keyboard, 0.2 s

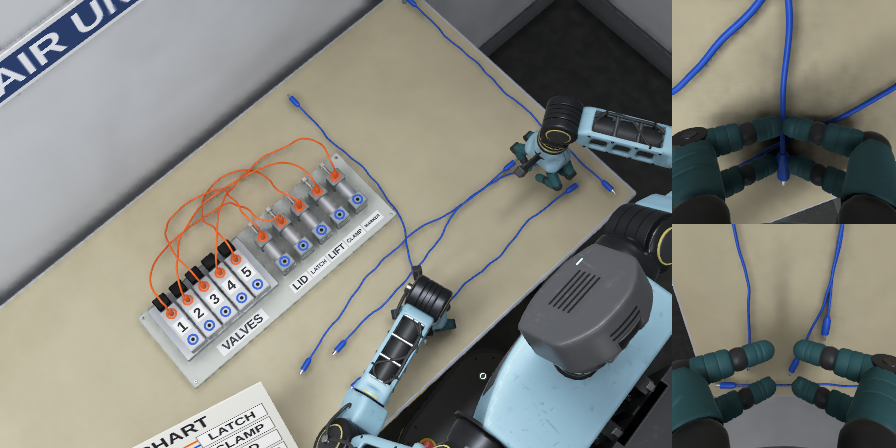R 340 1609 666, -1 100 -2, -67 1 75, 13, tips 19 -15 109, 19 15 110, -19 14 109, -19 -15 109. L 99 1710 374, 0 100 1, 99 0 14, 0, tips 19 6 109, 19 -8 109, -19 -12 108, -19 11 108. Base. Camera 1703, -4 94 33, 100 4 0

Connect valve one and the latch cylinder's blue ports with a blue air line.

L> r9
